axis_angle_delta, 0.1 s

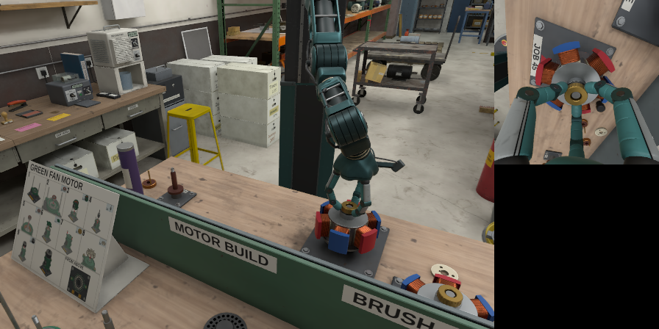R 514 109 899, 0 0 -100, 85 -53 0, 32, tips 0 -25 152, 20 12 152, -22 13 153. Base. Camera 1219 -12 1383, -87 -17 -47, -17 98 -3

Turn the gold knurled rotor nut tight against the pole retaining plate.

position: 0.0 -0.1 0.1; rotation: 0.00 0.00 -1.00 5.5; gripper: 1.7; thumb: 0.0 1.5 -0.6; index: -1.7 -0.9 -0.9; middle: 1.9 -1.1 -0.9
base: 0.0 0.0 0.0
